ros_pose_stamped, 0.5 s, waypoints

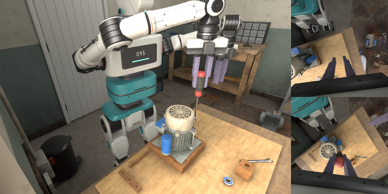R 458 64 335, 0 0 -100, 58 82 0, 29. L 400 289 270, 0 0 -100, 0 100 0, 30. Base. Camera 808 -420 597, -73 49 -49, 57 82 -2
right_pose: {position: {x: 0.4584, y: 0.0638, z: 0.3350}, orientation: {x: 0.302, y: 0.953, z: 0.002, w: 0.001}}
right_gripper: {position: 0.0286}
left_pose: {position: {x: 0.3999, y: 0.2888, z: 0.2697}, orientation: {x: -0.002, y: -1.000, z: -0.001, w: 0.001}}
left_gripper: {position: 0.0297}
base: {forward: 0.0000, left: 0.0000, turn_left: 0.000}

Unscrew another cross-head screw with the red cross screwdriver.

right_pose: {position: {x: 0.4605, y: 0.0642, z: 0.3356}, orientation: {x: 0.737, y: 0.676, z: 0.000, w: 0.001}}
right_gripper: {position: 0.0003}
left_pose: {position: {x: 0.3997, y: 0.2886, z: 0.2697}, orientation: {x: -0.002, y: -1.000, z: -0.001, w: 0.001}}
